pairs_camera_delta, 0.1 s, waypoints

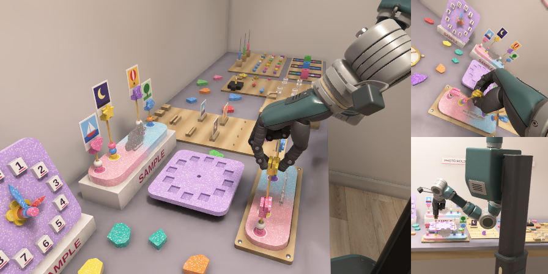R 119 44 482, -6 85 52, -93 -24 29, 14, tips 15 33 124, 24 61 125, 6 61 125, -10 43 55, -22 41 51. Base. Camera 1255, 1 -85 -52

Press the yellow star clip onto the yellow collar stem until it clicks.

position x=+0 y=-2 z=-1 rotation rx=+0.6 ry=-0.4 rz=-0.4 grip=-13 thumb thumb_x=+0 thumb_y=+2 thumb_z=-1 index index_x=+0 index_y=-1 index_z=+0 middle middle_x=+0 middle_y=-1 middle_z=-1 ring ring_x=+0 ring_y=-1 ring_z=+3 little little_x=+1 little_y=-1 little_z=+2 | base forward=+0 left=+0 turn_left=+0.0
